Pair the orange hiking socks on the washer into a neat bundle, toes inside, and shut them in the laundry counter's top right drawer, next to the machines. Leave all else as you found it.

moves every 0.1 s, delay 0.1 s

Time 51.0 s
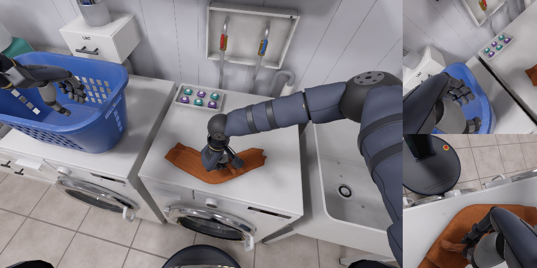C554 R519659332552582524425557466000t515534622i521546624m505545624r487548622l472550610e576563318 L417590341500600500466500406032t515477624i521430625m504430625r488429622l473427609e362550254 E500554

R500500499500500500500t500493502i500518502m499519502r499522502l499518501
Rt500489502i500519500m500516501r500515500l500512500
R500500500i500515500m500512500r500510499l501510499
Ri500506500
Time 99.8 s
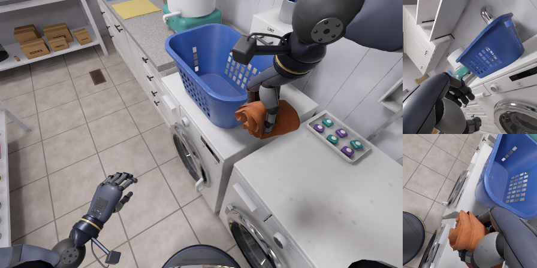C554 R532581318514590460469543585021t516528625i521563626m504563625r487558622l472559609e611525294 L443651309523574563474567430032t515477624i521430625m504430625r488429622l473427609e366581243 E500554

B500500505
B500500509
B500500511
B500500513
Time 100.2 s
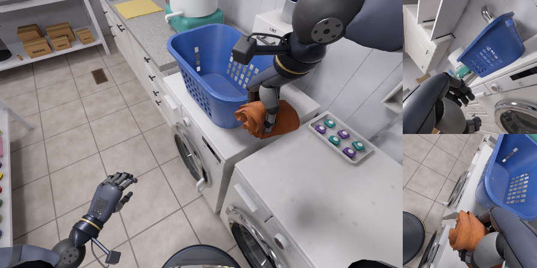C554 R532581318514591460469543585021t516528625i521563626m504563625r487558622l472559609e611525294 L443651309523574563474567430032t515477624i521430625m504430625r488429622l473427609e366581243 E500554

B500500515
B500500516
B500500517
B500500517
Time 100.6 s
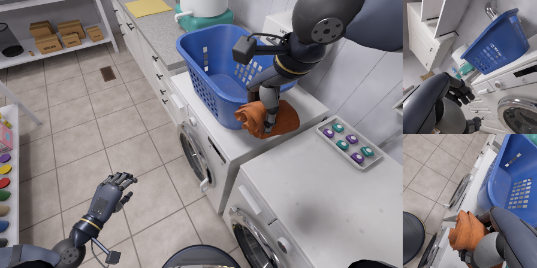C554 R532581318514591460469543585021t516528625i521563626m504563625r487558622l472559609e611525294 L443651309523574563474567430032t515477624i521430625m504430625r488429622l473427609e366581244 E500554

B500500517
B500500516
B500500515
B500500514
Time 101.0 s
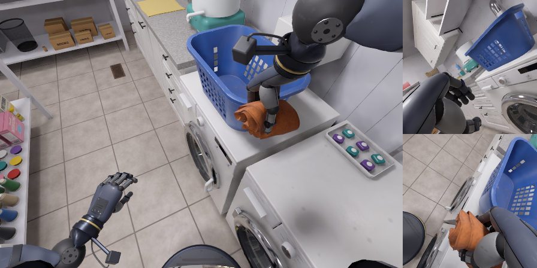C554 R532581318514590460469543585021t516528625i521563626m504563625r487558622l472559609e611525294 L443651309523574563474567430032t515477624i521430625m504430625r488429622l473427609e366581243 E500554

B500500512
B500500510
B500500508
B500500505
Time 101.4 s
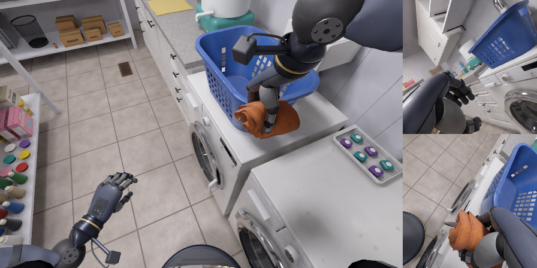C554 R532581318514590460469543585021t516528625i521563626m504563625r487558622l472559609e611525294 L443651309523574563474567430032t515477624i521430625m504430625r488429622l473427609e366581244 E500554

hold
B500500501
B500500503
B500500506
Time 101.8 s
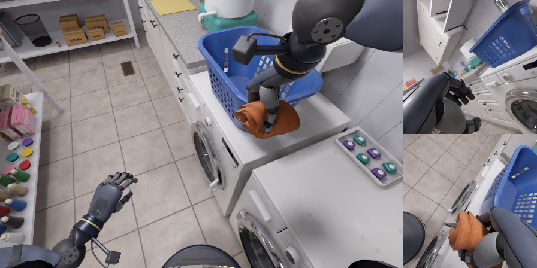C554 R532581318514590460469543585021t516528625i521563626m504563625r487558622l472559609e611525294 L443651309523574563474567430032t515477624i521430625m504430625r488429622l473427609e366581244 E500554

B500500509
B500500512
B500500514
B500500515
